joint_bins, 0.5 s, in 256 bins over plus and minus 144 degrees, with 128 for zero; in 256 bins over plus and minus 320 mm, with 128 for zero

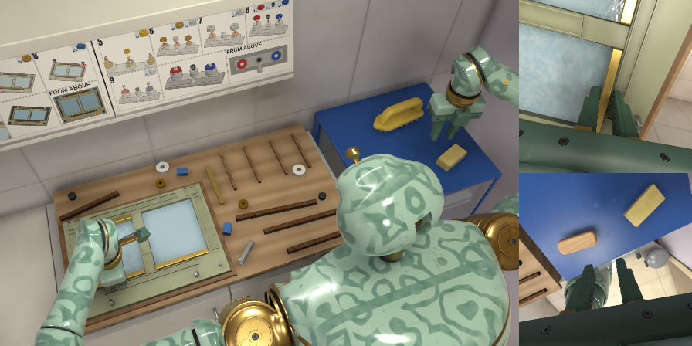R joints 132 76 -100 118 -121 130 11, 399 -366 1060, 0 0 -100, -25 -97 0, 28. L joints 129 93 -125 118 -126 96 -93, 390 457 893, 8 0 -100, -100 0 -8, 17. Torso joints 265. Base. Camera -158 325 1938, 55 -21 -81, -35 -94 1

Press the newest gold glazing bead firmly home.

128 128 128 128 128 128 128 66 127 122 128 122 132 130 126 39 128 128 128 128
